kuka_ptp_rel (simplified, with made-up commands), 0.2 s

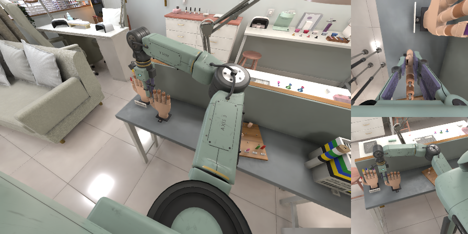R joints 6 104 -84 84 -77 97 -6, 676 341 156, 0 0 -100, 100 -8 0, 16. Torso joints 618. Base. Camera 229 28 565, 62 23 -75, 35 -93 0

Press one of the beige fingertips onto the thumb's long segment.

PTP_REL {A1 0.13, A2 -0.43, A3 -0.36, A4 0.41, A5 -0.35, A6 -0.47, A7 0.14}
GRIP(8.3)
